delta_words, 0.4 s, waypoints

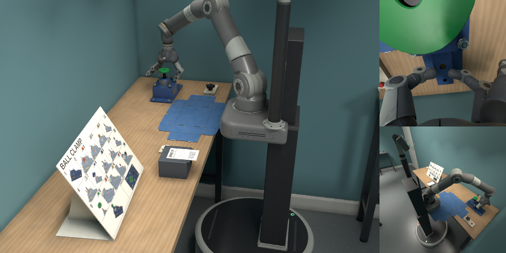R -119 886 2322, 1 100 3, -92 0 40, 22, tips 0 -24 158, 30 125 157, 0 22 160, -30 124 157. Base. Camera 953, 0 45 89, 100 1 0

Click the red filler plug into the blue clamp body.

R right 79 up 15 away 2 tipaway 0 open 6t500497500i500500500m500503500r500499500 B500500500
